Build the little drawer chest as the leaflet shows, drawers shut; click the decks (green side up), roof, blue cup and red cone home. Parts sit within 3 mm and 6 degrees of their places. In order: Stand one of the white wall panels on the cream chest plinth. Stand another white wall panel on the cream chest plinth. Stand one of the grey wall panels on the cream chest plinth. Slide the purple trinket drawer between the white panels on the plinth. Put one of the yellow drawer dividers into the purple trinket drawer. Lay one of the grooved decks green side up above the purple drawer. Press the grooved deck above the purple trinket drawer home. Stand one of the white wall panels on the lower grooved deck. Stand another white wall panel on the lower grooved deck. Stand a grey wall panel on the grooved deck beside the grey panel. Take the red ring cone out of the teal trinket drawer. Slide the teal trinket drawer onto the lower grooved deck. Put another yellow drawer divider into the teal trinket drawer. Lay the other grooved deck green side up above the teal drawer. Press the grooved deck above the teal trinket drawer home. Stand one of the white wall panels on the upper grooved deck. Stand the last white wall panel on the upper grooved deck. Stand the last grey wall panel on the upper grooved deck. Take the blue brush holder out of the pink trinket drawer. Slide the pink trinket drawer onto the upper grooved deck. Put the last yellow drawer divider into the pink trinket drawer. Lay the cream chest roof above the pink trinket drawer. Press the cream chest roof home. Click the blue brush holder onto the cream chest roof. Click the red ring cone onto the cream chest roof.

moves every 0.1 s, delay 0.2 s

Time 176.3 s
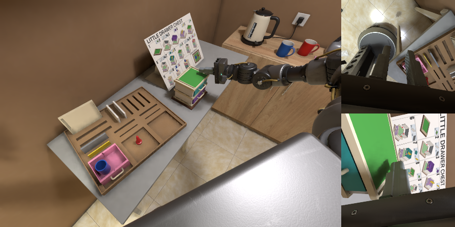C552 R532620412419534548471406518000e617558336 L374576272500600500509500600026e357498213

R484504491494500489500
R491507495496500494500
R496510498
R500511500499500499500
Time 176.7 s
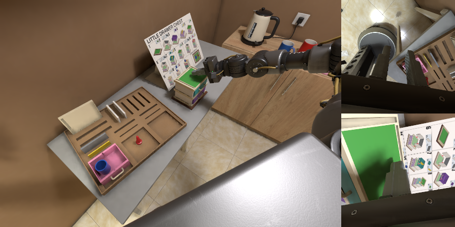C552 R525621407427552544455414526000e614553339 L374576272500600500509500600026e357498213

R501510501
R501509500
R501512500
R501515501
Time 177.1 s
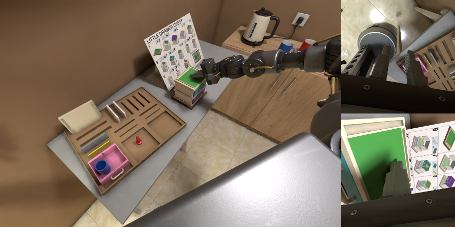C552 R524624408427553544455415527000e613555340 L374576272500600500509500600026e357498213

R501517501
hold
R500516501
hold
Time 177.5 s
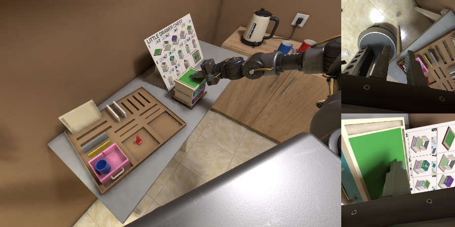C552 R524624409426551544456414526000e613556341 L374576272500600501509499600026e357499214

hold
R500511501
R500504501
R501495501498500498500
R502487502500500500523
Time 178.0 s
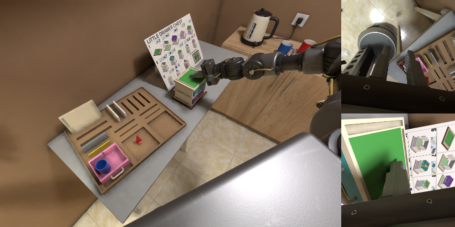C552 R524624408426551544456414526000e613555340 L374576272500600501509499600026e357498214

R508485505503500505500
R515491507505500509500
R522498510507500513500
R525499513509500516500
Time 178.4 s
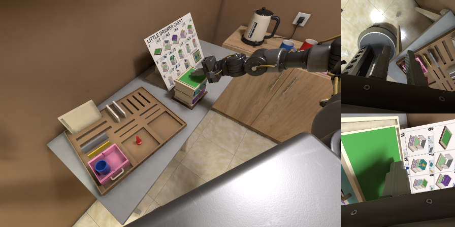C552 R525621408426550544457414526005e615554337 L374576272500600500509500600026e357498212

R528500515510500517500
R529499515511500517500
R528498513511500517500
R526499511510500517500
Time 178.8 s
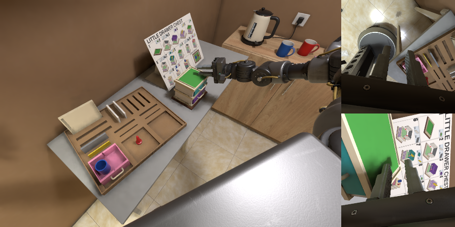C552 R534620413418530549474405516023e618561334 L374576272500600500509500600026e357498213

R522504509508500514500
R516510507506500510500
R508518503
R501522500
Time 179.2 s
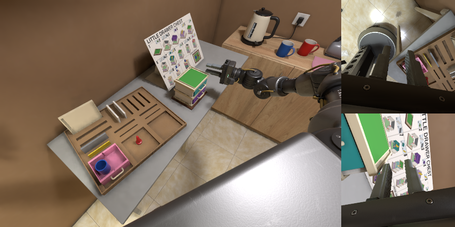C552 R546621418414505551496400502023e613577334 L374576272500600500509500600026e357498213

R494516498
R491507497
R492500498
R496498499500500501500
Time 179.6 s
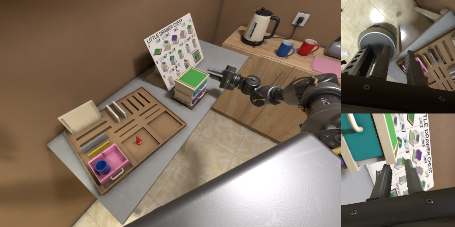C552 R546627418414501551499400501023e609584335 L374576272500600500509500600026e357498213

R500497500
R500497500
hold
R500499500
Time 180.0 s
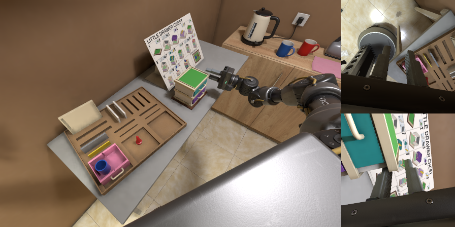C552 R544627418414500551500400501023e610584335 L374576272500600500509500600026e357498213

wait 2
R500501500
R501502500
R504503501
R508502502
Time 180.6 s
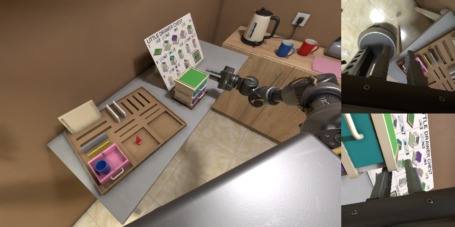C552 R544627418414500551500400500023e609584335 L374576272500600500509500600026e357498213

R509500502
R507496501
R504490500
R501482500e507482502
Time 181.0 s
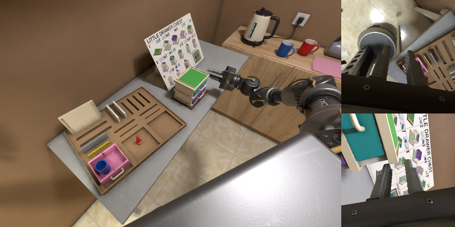C552 R547627418414500551500400501023e609585334 L374576272500600500509500600026e357498213

R500472500
R500465500
R500461500
R500459500
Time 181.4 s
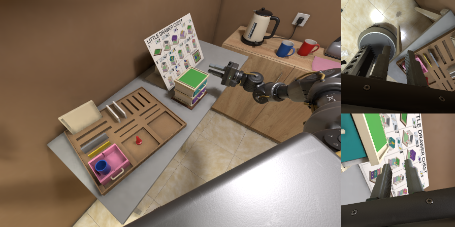C552 R548619419414500551500400501023e612579334 L374576272500600500509500600026e357498213

R500460500
R500465499
R500474499
R500483500
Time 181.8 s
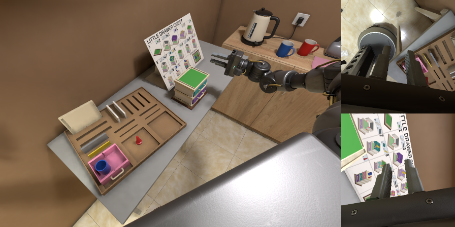C552 R548602419414500551500400500023e621566331 L374576272500600500509500600026e357498213

R501491500
R500496500
hold
hold
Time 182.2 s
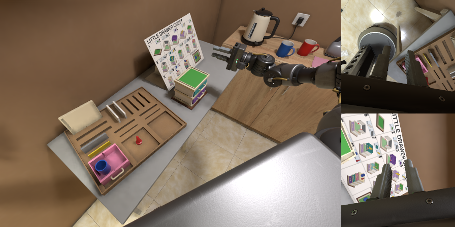C552 R548597418414500551500400501023e622563330 L374576272500600500509500600026e357498213

hold
R500500500 B500500501
B500500510
B500500527
R498499500 L499500499 B500500545
R496499500 B500500557
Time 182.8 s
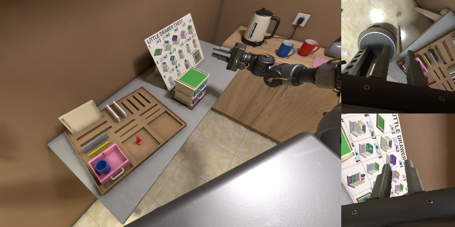C552 R548598418414500551500400501023e620563331 L374576272500600500509500600026e357498211

L497501497 B500500563
R497499499 B500500561
B500500551
R502500500 B500500535
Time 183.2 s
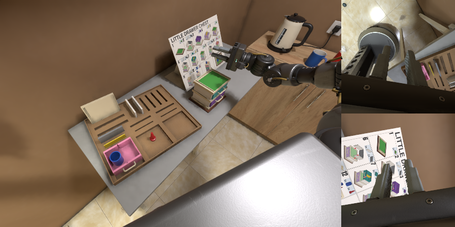C552 R547598419414500551500400501023e620563333 L374577272500600500509500600026e358499209

R504501500 L503499501 B500500516
R504501500 L502499502
L502500502
R501500500
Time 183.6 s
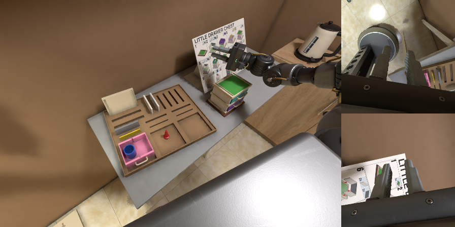C552 R547597419414500551500400500023e623563330 L374576272500600500509500600026e357499213

hold
L499500500
hold
hold
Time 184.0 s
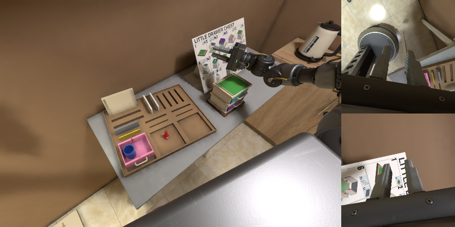C552 R548598419414500551500400501023e622563330 L374576272500600500509500600026e357499213

hold
R500494500
R498488499499501500500
R494488498496504500500
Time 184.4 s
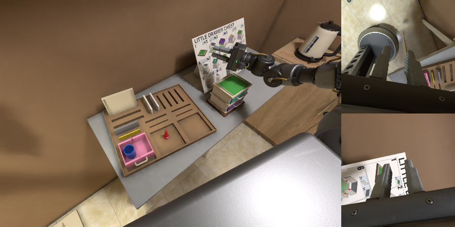C552 R548598419414500551500400501023e622563330 L374576272500600500509500600026e357498213

R489493496492507500500
R484502495488510500500
R481508494485512500500
R480512493484514500500
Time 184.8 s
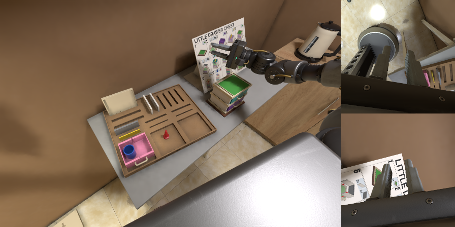C552 R545594418416503555500400506023e625560328 L374576272500600500509500600026e357498213

R480513492484514500500
R480513492484514500500
R479513492484514500500
R480513492484514500500
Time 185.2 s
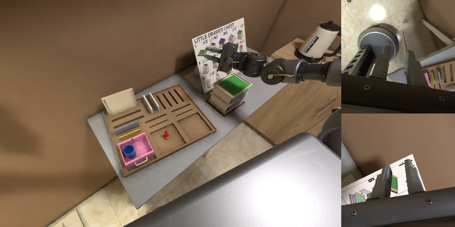C552 R537599415429517568504404528023e625558327 L374576272500600500509500600026e357498213

R480513492485513500500
R480513492484513500500
R479513492484514500500e480492520
R479513491484514500500
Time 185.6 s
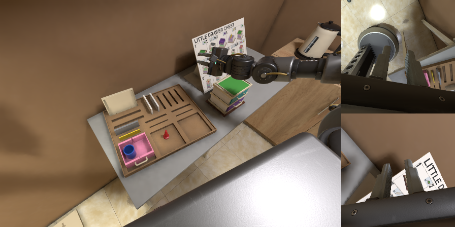C552 R530603412441530575511411545023e622558331 L374576272500600500509500600026e357498213

R479513490484514500500
R480514490484514500500
R480513490484514500500
R479513490484514500500
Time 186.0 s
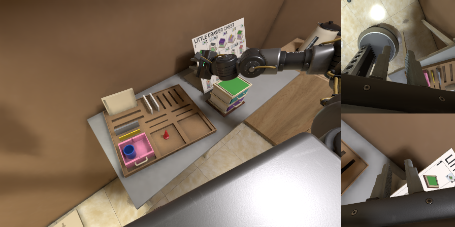C552 R521609408456548576523424561023e611555341 L374577272500600500509500600026e357499213

R479513490484514500500
R479514490483514500500
R480514489483514500500
R480513489483514500500e449487518
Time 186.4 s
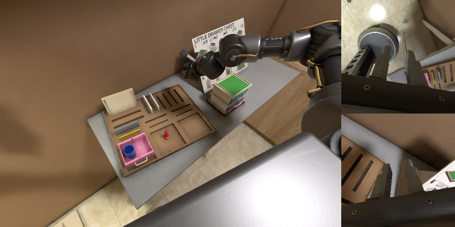C552 R513615404470564571535438570023e593551351 L374577272500600500509500600026e357499213

R480513488483515500500
R480513488484515499500
R479513487483514499500
R479513487483514500500e457494506
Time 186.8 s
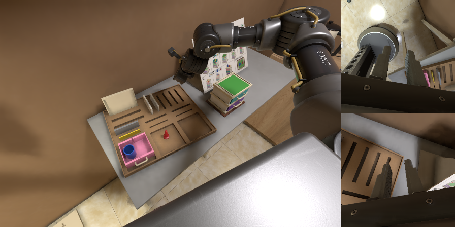C552 R506619401480576561548453574023e579547356 L374576272500600500509500600026e357498213

R479512487484514501500e459491504
R479512487484514500500e458490502
R478511487484514500500e459490500
R478512487484513500500e462497499
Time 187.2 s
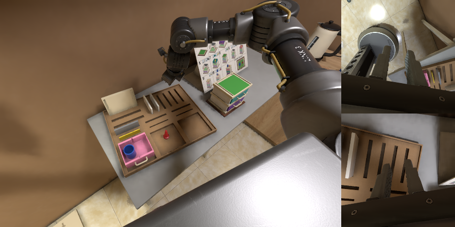C552 R497624395491589544564471571023e558544359 L374576272500600500509500600026e357498213

R478511487484513500500e464496497
R478511486484514500500e462498496
R479510487485514500500e464499495
R479510487485513501500e465501494
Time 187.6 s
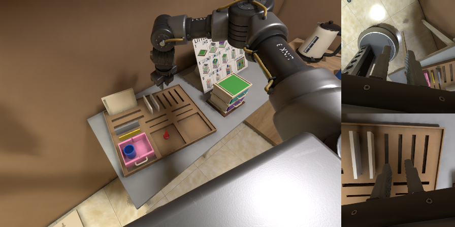C552 R488629390498597524576486563023e543542358 L374576272500600500509500600026e357498213

R481511489486511501500
R485514492490509500500
R490519493493506500500
R495521496496503500500
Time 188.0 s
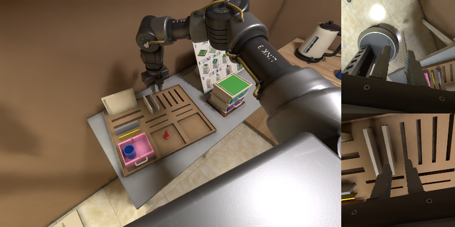C552 R481633386500600507585497552023e533543357 L374576272500600500509500600026e357498213

R499517499
R500510500
hold
hold
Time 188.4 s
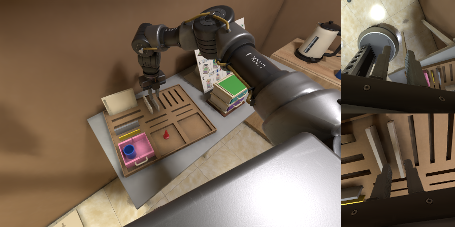C552 R478641384500600500588500547023e527550355 L374576272500600500509500600026e357498213

hold
R500505501
R500512501500501500500
R500520501
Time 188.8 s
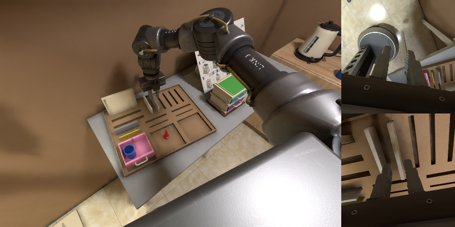C552 R478641384500600500588500547023e527550356 L374576272500600500509500600026e357498213

R500523501
R500521500
R500516500
R499509500
